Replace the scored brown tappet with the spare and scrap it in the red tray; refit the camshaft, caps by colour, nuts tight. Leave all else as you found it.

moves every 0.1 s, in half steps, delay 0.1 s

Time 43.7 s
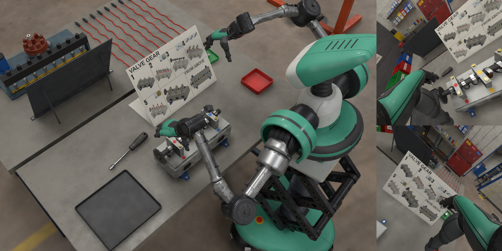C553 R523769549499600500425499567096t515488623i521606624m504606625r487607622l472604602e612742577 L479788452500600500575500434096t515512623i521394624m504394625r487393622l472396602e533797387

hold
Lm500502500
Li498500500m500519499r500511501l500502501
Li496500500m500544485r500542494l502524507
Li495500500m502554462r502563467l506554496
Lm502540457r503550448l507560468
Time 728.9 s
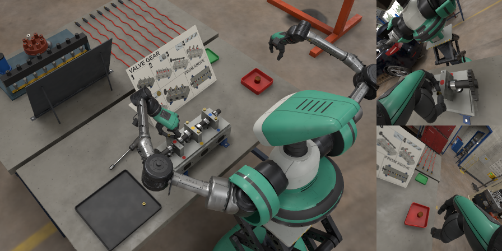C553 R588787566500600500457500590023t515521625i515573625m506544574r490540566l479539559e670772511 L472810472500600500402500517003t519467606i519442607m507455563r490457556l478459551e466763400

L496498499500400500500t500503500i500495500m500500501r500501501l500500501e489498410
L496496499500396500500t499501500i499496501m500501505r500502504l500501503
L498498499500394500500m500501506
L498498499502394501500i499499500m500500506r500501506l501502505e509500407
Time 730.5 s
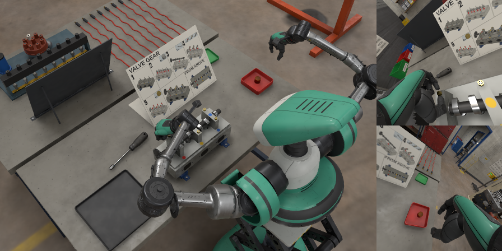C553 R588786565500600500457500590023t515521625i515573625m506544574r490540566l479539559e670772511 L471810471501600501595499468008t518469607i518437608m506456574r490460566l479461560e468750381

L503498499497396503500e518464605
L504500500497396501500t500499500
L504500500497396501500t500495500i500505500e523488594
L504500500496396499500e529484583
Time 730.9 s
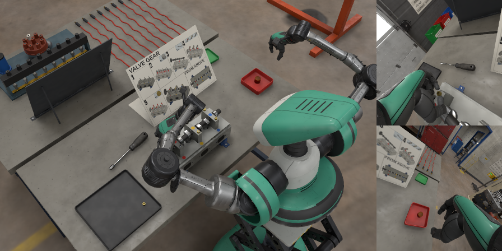C553 R588786565500600500457500590023t515521625i515573625m506544574r490540566l479539559e670772511 L472810471500600501590500543006t518468607i518438608m506456574r490460566l479461560e472745401

L504500500496396499500i500505500e538472574
L504498501498396499500t500502500i501505500e538476563
L501498503499422502500i501505500e529484543
L500498500498464499500t500501499i500501499
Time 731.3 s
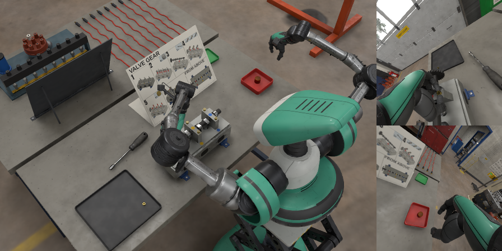C553 R588787566500600500457500590023t515521625i515573625m506544574r490540566l479539559e670772511 L472810471499600500541500591002t518467607i519443609m506456574r490460566l479461560e479741413

Lt500497498i500503498m500500499r500500499l500500499
Lt501494497i501505496m500500497r500500497l500500497
L502500501500500500500i501504498l501500497
Lt500495498i501505497m500500497r500500497
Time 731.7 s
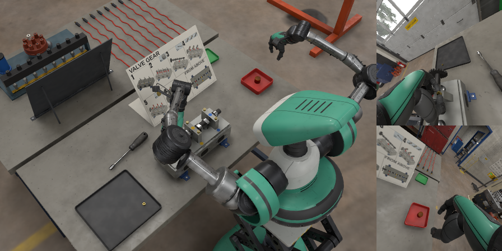C553 R588786565500600500457500590023t515521625i515573625m506544574r490540566l479539559e670772511 L472810471500600500538500593001t518466605i519444608m506456572r490460564l479461557e480741414

L500498500500510500500t500498500i500504499m500500497r500500497l501499497
L498498499500552500500m500500497
L498498499500592500500i501504498m500500497r500500497e493478455
L499498497500610500500t500497499m500500497r500499498l500499498
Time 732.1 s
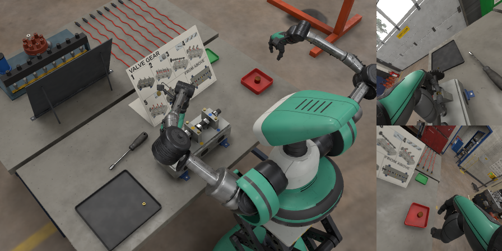C553 R588787566500600500457500590023t515521625i515573625m506544574r490540566l479539559e670772511 L472810471500600500568500573000t518466606i519444608m506456568r491460560l479460554e479738409

L499498497500612500500t500496498i501504497m500500497r499499498e484486423
L498500499501612498500i501505497m500500497r499499498l500499498
L497500501501612498500t500495498i501506497e464534397
L497498501503614499500i501507496m500499498r500499498l500499499
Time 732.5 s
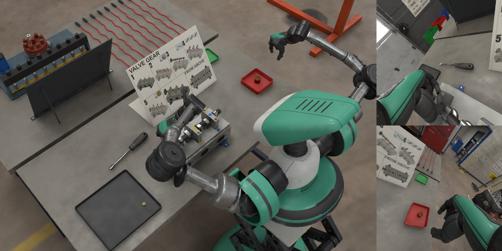C553 R588787565500600500457500590023t515521625i515573625m506544574r490540566l479539559e670772511 L471810471501600499600499499000t518465606i519444608m506456564r490459558l479459552e473740391

L497498501502614501500t500494497e468570386
L497498501502612501500i501507496m500499499r500499499l500499499
L497498501503610499500t501492497i502508496r500499499
L499498502503604499500
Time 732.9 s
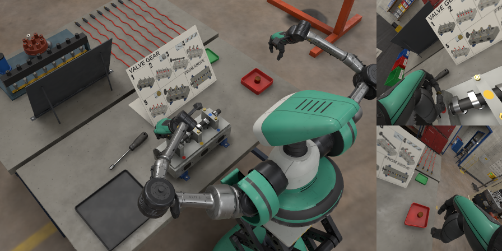C553 R588786565500600500457500590023t515521625i515573625m506544574r490540566l479539559e670772511 L471810471500600499566499425000t518465606i519445608m506455563r490458557l478458551e468754369

L499498502503596499500r500499499e503536452
L499498502503594499500
L499498502503594499500e495530496
L499500502501594498500e487534517
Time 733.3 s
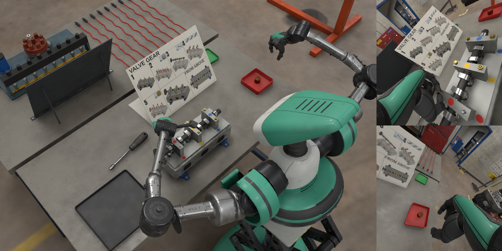C553 R588786565500600500457500590023t515521625i515573625m506544574r490540566l479539559e670772511 L471810471499600499510500400000t518464606i520445608m506455563r490457556l478458551e469759363

L501500503501598498500e482536536
Re500498500 L502500501501602498500
L502500501500608496500
L502498501499612497500
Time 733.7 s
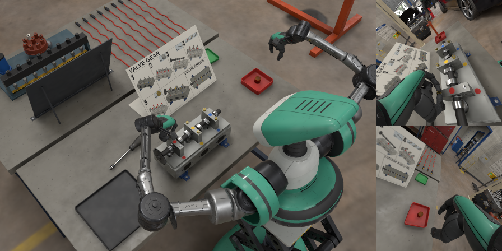C553 R588786566500600500457499590023t515521625i515573625m506544574r490540566l479539559e670772511 L471810472499600500432499426000t518464606i520444609m506455563r490457556l478458551e465765374

L504500501499612497500
L504500500499614497500t500495498i500507496
L503500499498614499500t500499499i500502499
L503500499498602499500t500501500i500499500e514496595
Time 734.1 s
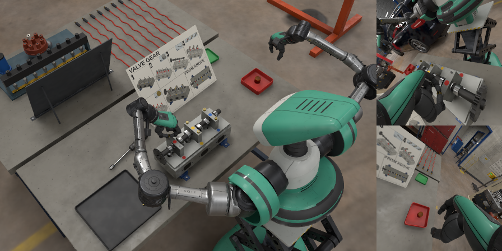C553 R588787565500600500457500590023t515521625i515573625m506544574r490540566l479539559e670772511 L472810472499600501400499501000t518464606i520444609m506455563r490457556l478458551e465766395

L503498499496562499500t500501500i500499500
L501498498496512499500t500502500i500498500
L498500499497454501500t500502500i500498500
L498500499499410502500t500505500i500493499m500501502r500501502l500501501e488498425
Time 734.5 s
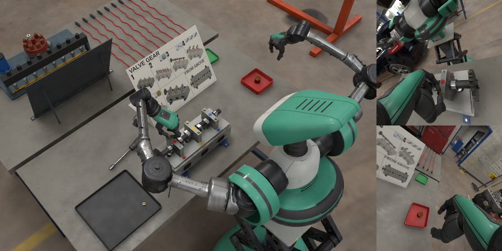C553 R588787566500600500457500590023t515521625i515573625m506544574r490540566l479539559e670772511 L472810472500600500401500513003t518467606i520442609m506455563r490457556l478458551e465766399

L497498497500390500500i499495499m500501506r500501504l500502503
L497498497501386498500t500501500l501502506
L498498499501384498500i499500500m500500506r500501506l500501504e504498397
L498500499500386500500i499500500m500500505
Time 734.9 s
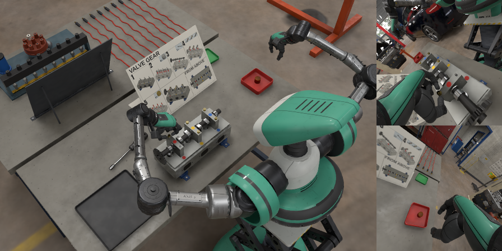C553 R588786565500600500457500590023t515521625i515573625m506544574r490540566l479539559e670772511 L471810472499600499423499436008t518470607i519437608m506456569r490459561l479460556e464766378

L499498497502390501500m500500504r500501505l500500502
L501500498503394499500m500500503r500500502
L501498498503400499500r500500502
L501498498500404500500l500500501e510488474
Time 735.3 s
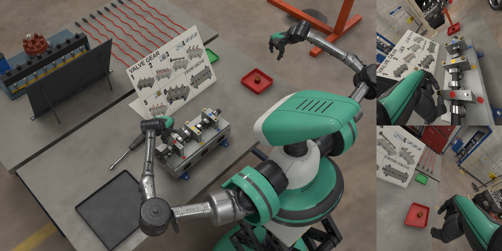C553 R588786565500600500457500590023t515521625i515573625m506544574r490540566l479539559e670772511 L471810472500600499481499402008t518469606i518437608m506456574r490460565l478460558e467766366

L501498498500404500500
L501500498500402500500l500500501
L501500498499400502500
L501500498499394502500l501501501e493458564
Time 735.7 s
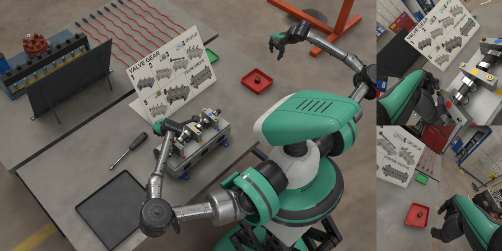C553 R588786565500600500457500590023t515521625i515573625m506544574r490540566l479539559e670772511 L471810471501600500550499413008t518469606i518437608m506456574r490460566l478460559e467763364

L501498498499388502500
L501498498497386503500
L503500499497384503500e507460618
L504500500497384501500
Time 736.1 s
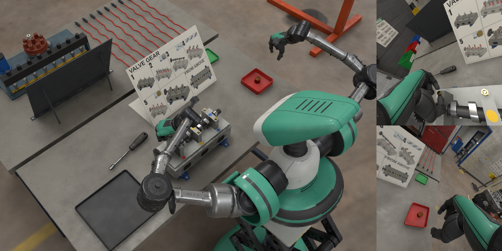C553 R588786565500600500457500590023t515521625i515573625m506544574r490540566l479539559e670772511 L471810471501600501597499477008t518469606i518437608m506456574r490460566l479461559e467755381

L504500500497386501500t499496500i500504500e530454607
L504500500497386501500t499495500i500505500e545440598
L502496501497386503500t500496500i501505500e550446589
L504496501497386501500t501502500i501505500e544466576
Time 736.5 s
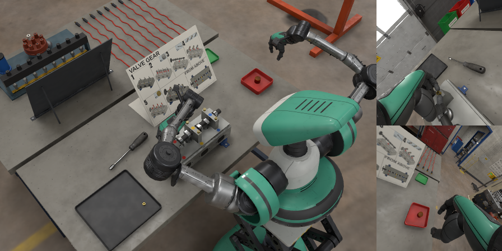C553 R588786565500600500457500590023t515521625i515573625m506544574r490540566l479539559e670772511 L472811471500600501576499565002t517466607i518441608m506456574r490460566l479461560e475743407

L502498501498400499500i501505500e537478561
L500498500498442499500t500502499i500501499
L500498500500480500500t500497498i500503497m500500499r500500499l500500499
Lt500494497i501505496m500500497r500500497l500500497
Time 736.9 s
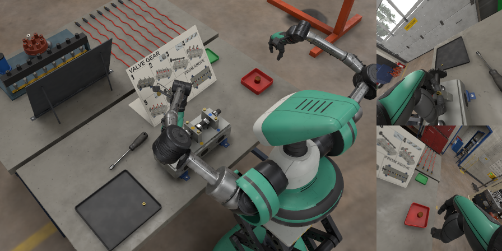C553 R587787565500600500457500590023t515521625i515573625m506544574r490540566l479539559e670772511 L472811471500600500538500593002t518467606i519443608m506456574r490460566l479461559e480741414

hold
L502498501t500498500i500503499m500500497r500500497l501500497
Lt500499500m500500497r500500497
Lm500500497l500499498
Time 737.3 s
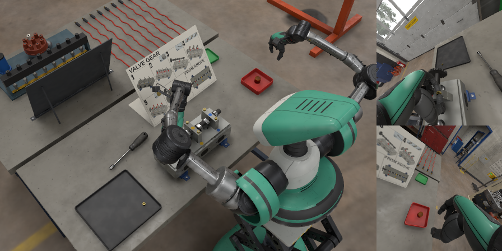C553 R588786565500600500457500590023t515521625i515573625m506544574r490540566l479539559e670772511 L472811471500600500538500593001t518466606i518443608m506456570r491460562l479461556e480741414

Lm500500497r500500497l500499498
L502498501m500500497
hold
Lt500499499i501503498m500500498r499499499l500499499
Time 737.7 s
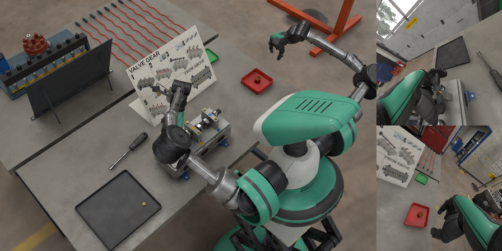C553 R587786565500600500457500590023t515521625i515573625m506544574r490540566l479539559e670772511 L472810471500600500538500593001t518466606i518443608m506456566r491460559l479460554e480741414

L503498499500502500500t500498498i501504497r499499499
L503498499500534500500t500497498i501505497m500499498r500499498l500499498
L501498498500578500500t500496498m500499498r500499498e498478465
L499498497500604500500i501506496
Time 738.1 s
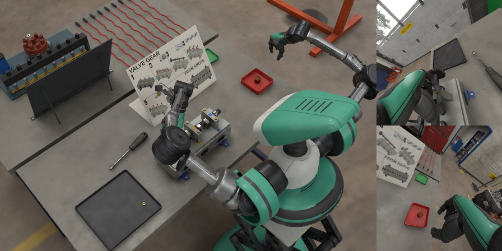C553 R587787566500600500457500590023t515521625i515573625m506544574r490540566l479539559e670772511 L472811471500600500553500585000t518465605i519444608m506455564r490459558l479459552e479740413

L496496499500612500500t500496498i501507496m500500499r500499499
L496498499500614500500e480494416
L497498501500616500500t500494498i501508496r500499499e468522403
L497496501502614501500
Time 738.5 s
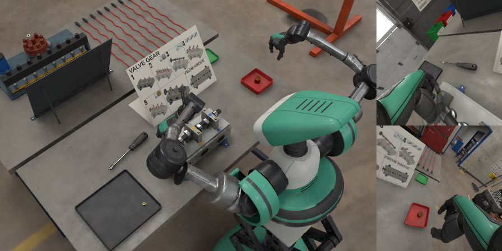C553 R588786565500600500457500590023t515521625i515573625m506544574r490540566l479539559e670772511 L472810471500600500598500518000t518465605i519444608m507455563r490458557l479459551e476737399

L499498502503612499500e466564387
L499498502502612501500t501493498i502508496
L499498502502612501500
L499498502502608501500
